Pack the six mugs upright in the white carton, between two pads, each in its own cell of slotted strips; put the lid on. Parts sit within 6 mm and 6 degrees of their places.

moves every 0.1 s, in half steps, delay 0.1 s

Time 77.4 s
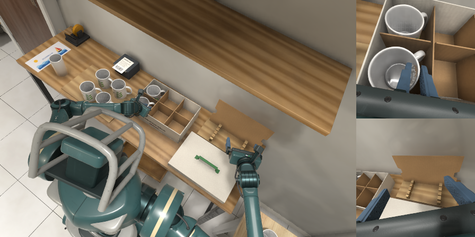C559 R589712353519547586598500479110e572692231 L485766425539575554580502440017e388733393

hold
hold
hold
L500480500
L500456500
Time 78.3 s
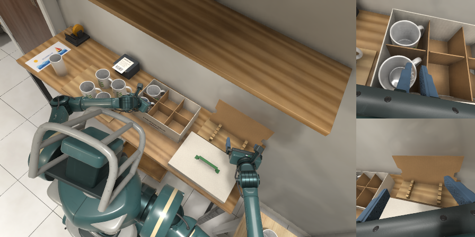C559 R589712353519547586598500479110e572692231 L482751426540574554580502439017e384726395

L408466510500510500500
L408472510500510500500
L405476512500510500500
L403480511500510498500
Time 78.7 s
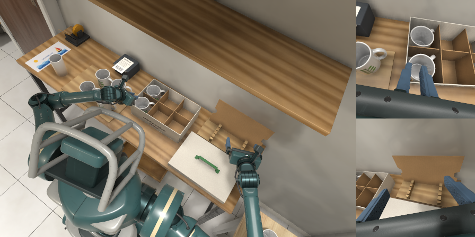C559 R589712353519547586598500479110e572692231 L465744427543574551576502435017e368719390

L401486511500508498500
L403490511500508500500
L401496513500510500500
L403504511500510500511
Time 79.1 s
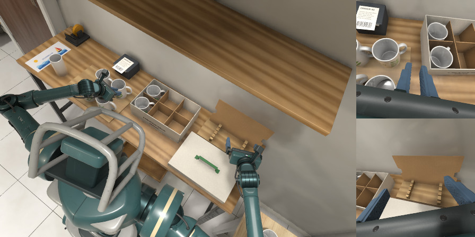C559 R589712353519547586598500479110e572692231 L443741430547574549571501429017e347706376

L401510511500510500500
L403514511498510500500
L403516511500510498500e480448442
L403516511500508498500e483464447
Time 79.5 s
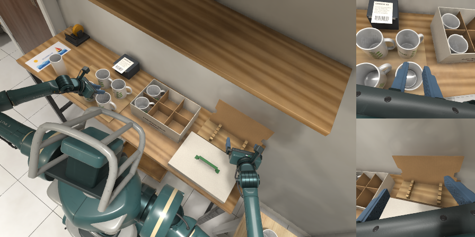C559 R589712352519547586598500479110e572692231 L419743433552573544565500424028e336686356

L407514512500508500500
L414514509500508500500
L435512506500508500500
L460508503
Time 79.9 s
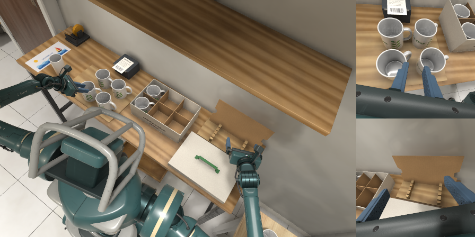C559 R589712353519547586598500479110e572692231 L402746435555573542561500420028e334683350

L481504502
hold
L500500500
hold
L502504500
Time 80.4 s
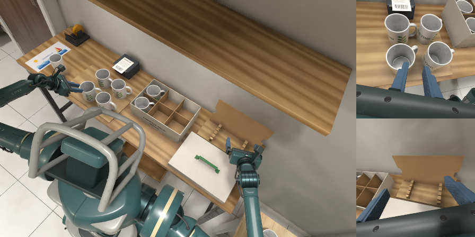C559 R589712353519547586598500479110e572692231 L396747435556573540559500419028e334684348

L509520506
L515538514
L523554524
L529562527
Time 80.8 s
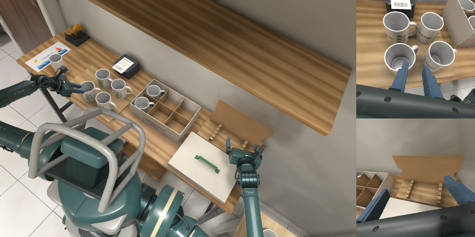C559 R589712352519547586598500479110e572692231 L398751437556573540559500419028e334685351

L529556525
L528542521
L525532518
L519524515
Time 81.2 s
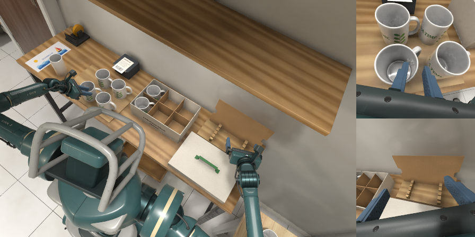C559 R589712353519547586598500479110e572692231 L405764443556573540559500419028e338694362

L510516508
hold
hold
L498498500500500500472
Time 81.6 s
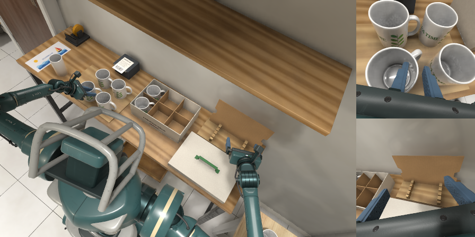C559 R589712353519547586598500479110e572692231 L407766444556573540559500419028e339696364

hold
L500500500
hold
hold
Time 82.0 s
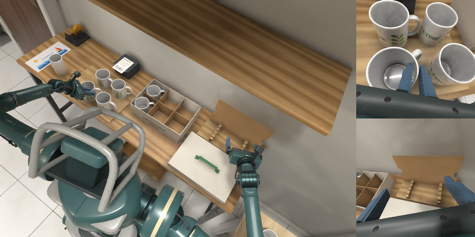C559 R589712353519547586598500479110e572692231 L407766444556573540559500419011e339696364

hold
hold
hold
L500478498
L502454498
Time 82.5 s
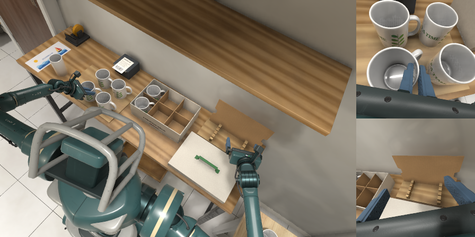C559 R589712353519547586598500479110e572692231 L407766444556573540559500419010e339696364

L501422504
L500404500
L498392502
L504394499
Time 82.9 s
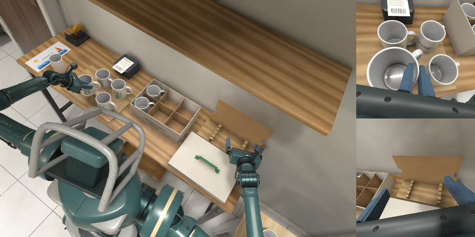C559 R589712353519547586598500479110e572692231 L407749444556573540559499419010e337692360

L521404497502498498500
L543418493
L571452487502498500500
L594480482502496500500
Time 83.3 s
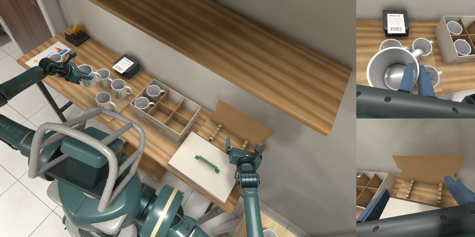C559 R589712353519547586598500479110e572692231 L413730443555573541560500420010e337690359

L603498480500494498500
L601500480500494498500
L601500478e547540566
L601498478500496500500
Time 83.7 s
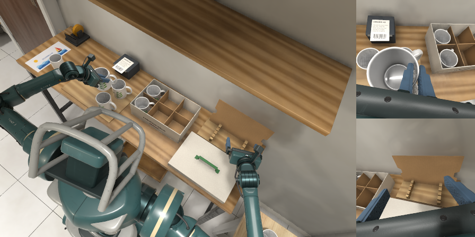C559 R589712353519547586598500479110e573692231 L435729438553573543563500423010e343699371

L603498478500494500500
L603500478500494498500
L601500480502496498500
L599500477502496500500
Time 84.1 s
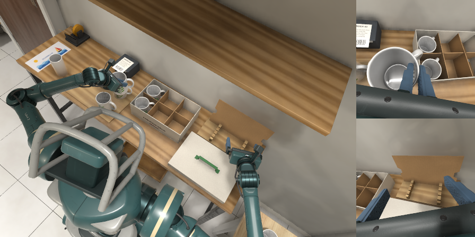C559 R589712353519547586598500479110e573692231 L460730433551573546567500425010e362710389

L601500478500494500500
L601500480500494500500e600512547
L603500478500496500500
L599498477500496500500
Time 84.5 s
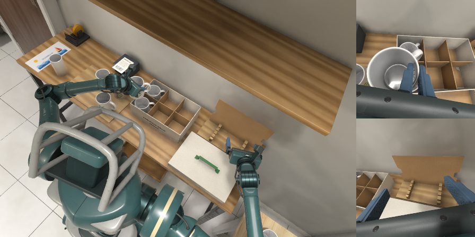C559 R589712353519547586598500479110e573692231 L480730429549573548570500428010e378713397

L599500477500494500500
L601500480502494500500
L595498480502496498500
L586498480500496498500
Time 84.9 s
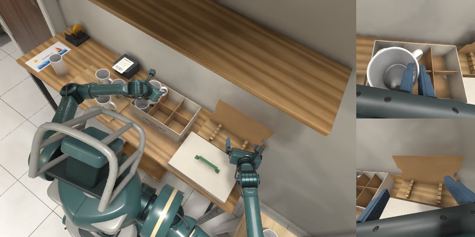C559 R589712353519547586598500478110e573692231 L505730424547573550573500431010e407715403

L567500484500496500500
L545498490
L520498494
hold
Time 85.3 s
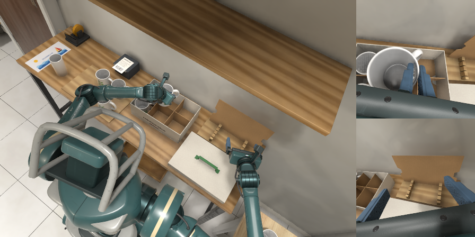C559 R589712353519547586598500479110e573692231 L515730421546573550574500433010e418714402

hold
hold
L511502515
L526506532
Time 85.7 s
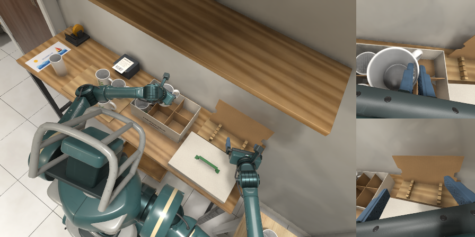C559 R589712353519547586598500479110e572692231 L515730422546573550574500432010e418714402

L537508547502498502500
L538512550
L527530535502500500500
L511550517
